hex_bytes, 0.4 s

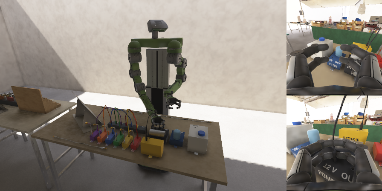R 112 737 1125, 20 0 -98, -98 1 -20, 0, tips 19 -7 130, 18 4 131, -18 12 129, -18 -11 130. L 250 611 1228, 11 6 -99, -99 0 -12, 26, tips 19 21 131, 18 -21 131, -18 -21 131, -18 21 131. Base. Camera 827, -1 38 93, 100 3 0

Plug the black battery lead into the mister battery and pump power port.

7AB8017F68187DD80CFFF8008008008008008008008008008008008008048037FD800800800CBD800800800800800800800800800800800800800800800
